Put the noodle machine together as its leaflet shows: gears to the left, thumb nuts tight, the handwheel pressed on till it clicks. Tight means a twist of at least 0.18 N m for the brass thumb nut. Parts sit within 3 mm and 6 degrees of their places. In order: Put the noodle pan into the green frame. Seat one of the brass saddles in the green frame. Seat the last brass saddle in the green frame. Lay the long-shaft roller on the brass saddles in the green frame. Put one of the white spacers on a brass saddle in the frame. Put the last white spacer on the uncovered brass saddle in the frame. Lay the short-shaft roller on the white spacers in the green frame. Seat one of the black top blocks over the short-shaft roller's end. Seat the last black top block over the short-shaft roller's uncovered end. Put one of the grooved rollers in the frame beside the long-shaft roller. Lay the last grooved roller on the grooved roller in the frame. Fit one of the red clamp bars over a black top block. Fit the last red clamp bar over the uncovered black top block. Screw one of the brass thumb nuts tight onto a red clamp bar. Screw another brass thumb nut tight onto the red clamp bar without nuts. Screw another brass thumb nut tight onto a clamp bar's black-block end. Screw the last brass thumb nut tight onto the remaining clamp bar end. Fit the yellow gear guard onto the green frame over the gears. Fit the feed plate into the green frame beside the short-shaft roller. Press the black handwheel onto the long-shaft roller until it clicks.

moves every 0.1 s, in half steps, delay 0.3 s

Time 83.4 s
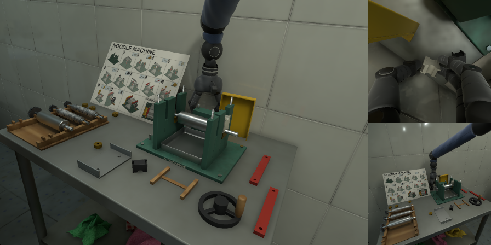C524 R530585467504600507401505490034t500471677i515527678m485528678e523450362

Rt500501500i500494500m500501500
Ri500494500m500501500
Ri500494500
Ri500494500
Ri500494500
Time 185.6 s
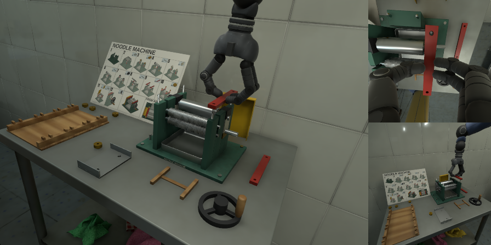C524 R532544400496600503585505448015t500479658i515517659m485517659e570418303

hold
R499494496
hold
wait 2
R498498500
R500502502
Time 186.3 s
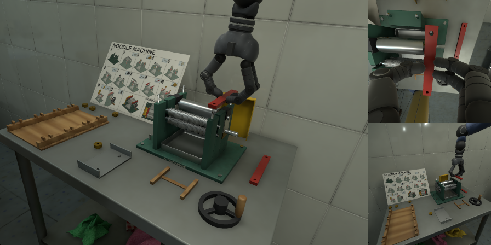C524 R533544400496600503585505448015t500479658i515517659m485517659e570418302

R502504502
R500504500500498500500t500517491m500485492
R498504498
R496506497e496496509
R498504498e498498510
R498500498
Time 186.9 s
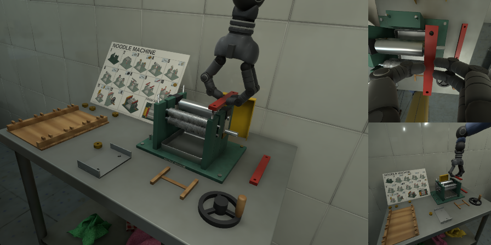C524 R533546400496600503586505449015t500479658i515517659m485517659e569418303

hold
hold
hold
R496506497
R496516497
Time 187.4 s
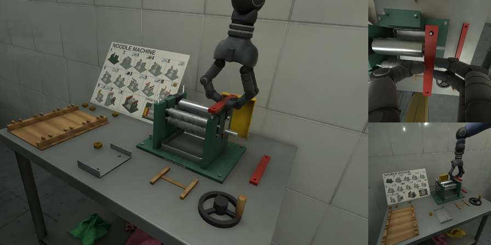C524 R533548400496600503586505449015t500479658i515517659m485517659e569418304

R498518500
R498514498
R498506498
hold
hold
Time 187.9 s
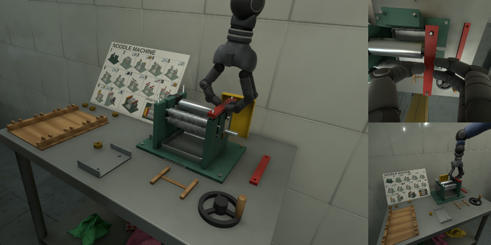C524 R533551400496600502586505449015t500479658i515517659m485517659e569419305

R496496497t500513493i500489495m500488494
Rt500504498i500496499m500496498
Rt500499500i500501500m500501500
Rt500498500i500502500m500502500
Rt500497500i500503500m500503500
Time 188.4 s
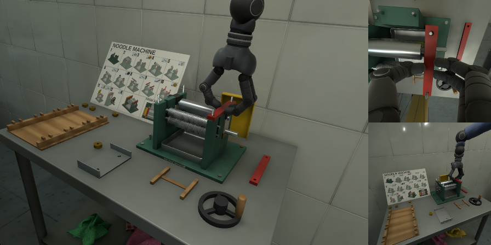C524 R533552400496600503586505449016t500479658i515518659m485517659e569420305

Rt500496500i500504500m500504500
Rt500494500i500507500m500507500
Rt500496500
Rt500498500
hold
hold
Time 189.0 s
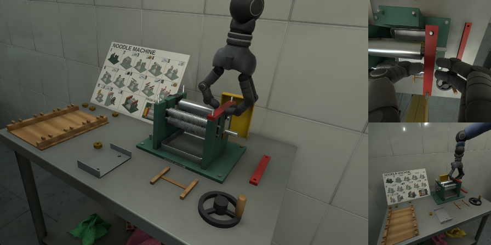C524 R533552400496600503586505449027t500474658i515523659m485523660e569420305

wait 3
R500468498
R503444496
R512450492
R527472487498502498500
R556494483496502497500
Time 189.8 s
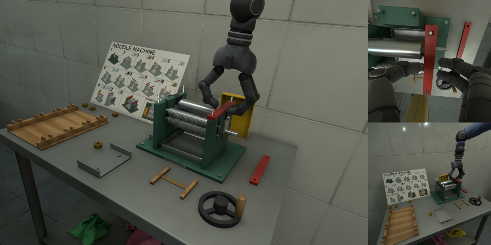C524 R533550400496600503586505449033t500472658i515527659m485526660e569419304

R582512476496502497500
R600526469e509502475
R607536466499502496500
R587562470
R562590478499500496500
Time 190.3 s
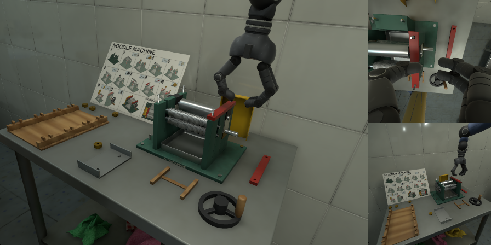C524 R545545397497600501585503448033t500472658i515527659m485526660e571418298

R531606488
R509606496
R498586498
R494556499e488524528
R495526497e492512519
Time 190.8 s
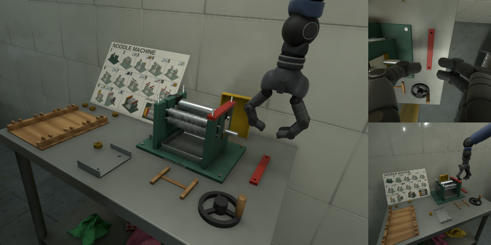C524 R566565391499600499585500447033t500472658i515527659m485527660e571422298

R496506497
hold
hold
hold
hold
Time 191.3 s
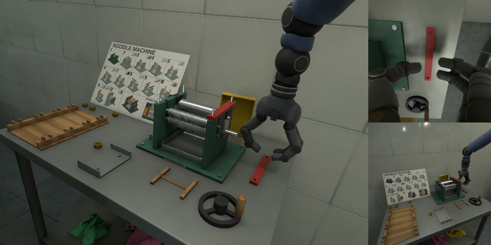C524 R567580390500600500585500447033t500472658i515527659m485527660e569427303

hold
R496494499
hold
hold
hold
R498516500
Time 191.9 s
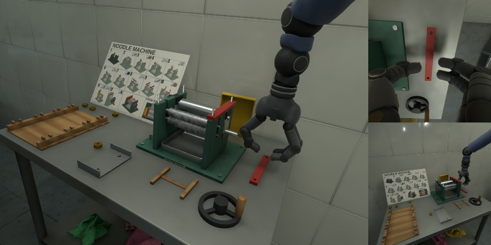C524 R566580391500600500585500447033t500472658i515527659m485527660e569427303

R500538500502502500500
R500548500
R498550498502500502500
R496542497
R498528498
R496512497
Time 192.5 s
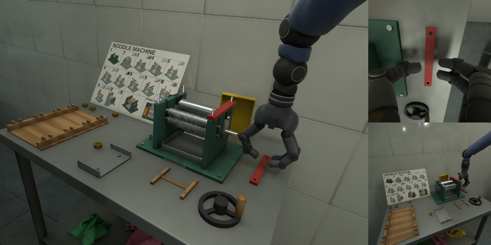C524 R567587391500600500584500446033t500472658i515527659m485527660e568431306

Ri500500501m500500501
hold
Ri500500502
Rt500505500i500497501m500497501
Ri500496501m500496501
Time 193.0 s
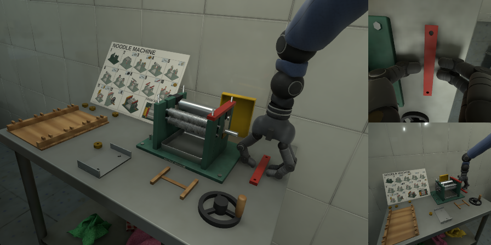C524 R567594391499600501585501447032t500472658i515526659m485526659e566434308

Rt500505500i500496501m500496501
Rt500503500i500496501m500496501
Rt500498500i500496501m500496501
Ri500496501m500496501
Ri500496500m500496500
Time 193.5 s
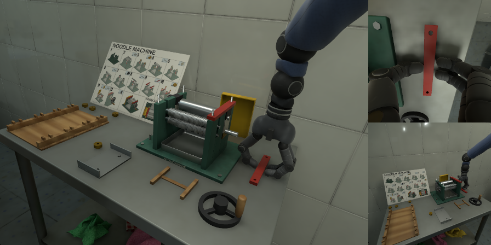C524 R567594391499600501585501447024t500476658i515522659m485522659e566434308

R496502499i500496500m500496500
Ri500496500m500501500
Rt500502500i500501501m500501501
Rt500509497i500496498m500495498
R496500499t500515493i500491495m500489495
Rt500519490i500486493m500485493
hold
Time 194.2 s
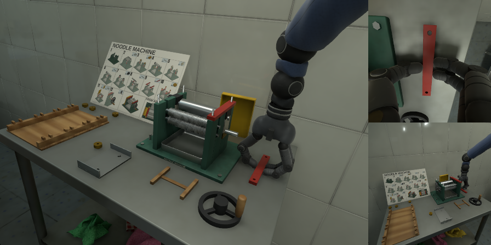C524 R567594391499600501585501447020t500475658i515517659m485518659e566434308

Rt500518491i500485494m500485494
hold
Rm500485493
R496496499i500485493
R496472499
R498440498
R498404498
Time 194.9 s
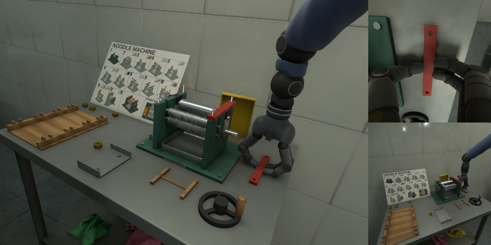C524 R567594391499600501585501447016t500478658i515516659m485516659e566434308

R497380495e517452465
R494370499e515450466
R489372504
R471380513
R449390522
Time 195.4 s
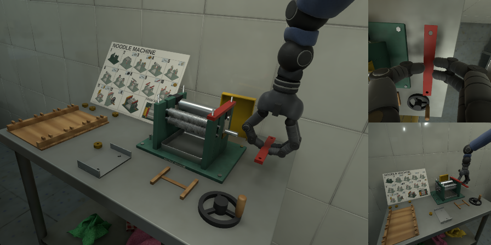C524 R566573391499600502585502447015t500479658i515516659m485516659e570426300

R422414533
R402440542500498502500
R389462547e481494566
R386474549e475494575
R384478548e471498574
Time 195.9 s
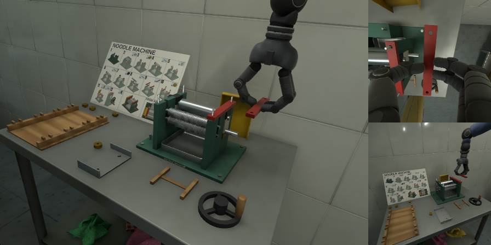C524 R553545397499600502585502447015t500479658i515516659m485516659e572417295

R385480546500500502500e469498573
R385484546
R385482546502498502500
R391482544
R404484540
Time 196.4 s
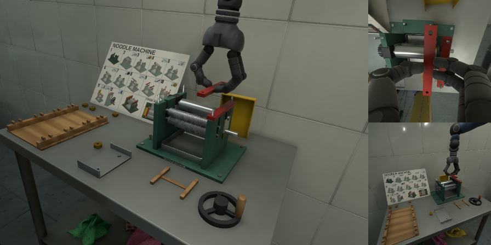C524 R523540410498600502585503447015t500479658i515516659m485516659e566416313

R427494530500500502500
R454508517e476504538
R478524506
R492532500
R499524496
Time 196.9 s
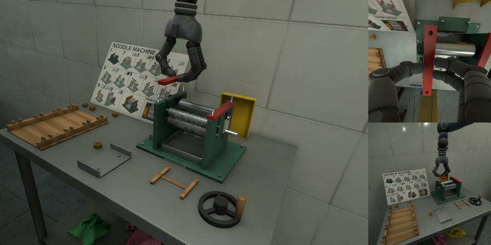C524 R498538421497600502585504448015t500479658i515516659m485516659e556417332

hold
R498494498502500500500
R496494497
R496496497
R496500499502500498500
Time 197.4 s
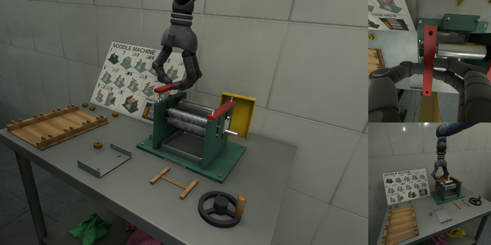C524 R497544422496600502585504448015t500479658i515516659m485516659e554419335

R498502502
R498504500
R496504497502500500500
R496506497
R498504498
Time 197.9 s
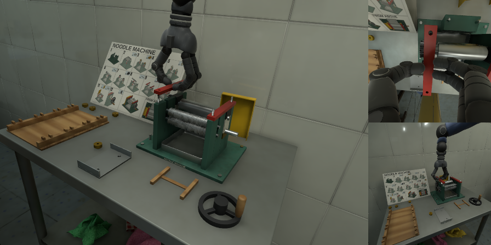C524 R497545422497600504585505448015t500479658i515516659m485516659e554419334

R498502498
hold
Ri500484491
hold
hold
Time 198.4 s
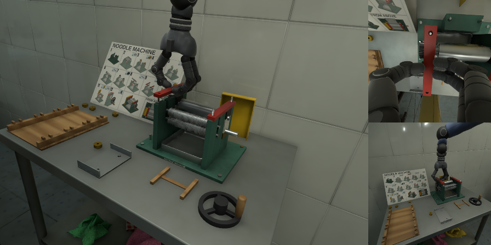C524 R496548422497600504585505448015t500479658i515516659m485516659e554420334

hold
R498494498
R499494496
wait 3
R496504497
R496514497
R498518500
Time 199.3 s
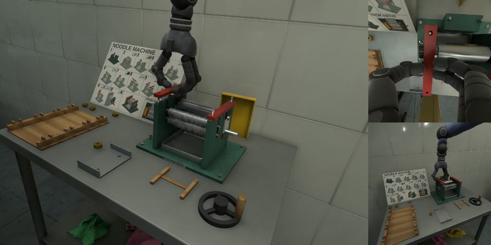C524 R497547422497600504585505448015t500479658i515516659m485516659e554420334

R498514500
R498506498
hold
hold
hold
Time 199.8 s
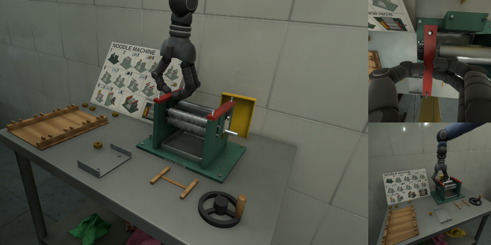C524 R497552422497600504585505448015t500479658i515516659m485516659e553422335

R498496500t500509496i500492496m500492497
Rt500500499i500499500m500499500
R496496497t500499500i500501500m500501500
Rt500498499i500503500m500503500
Rt500497499i500504499m500504499
Rt500493501i500509500m500508500
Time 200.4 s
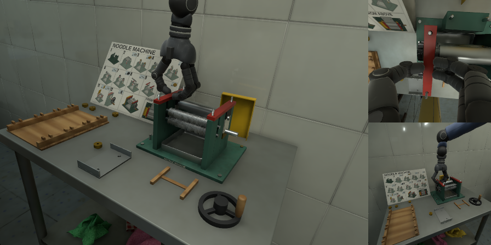C524 R497552422497600504585505448017t500477659i515516660m485517660e553423335

Rt500495500i500507500
Rt500498500
hold
Rt500501500m500501500
hold
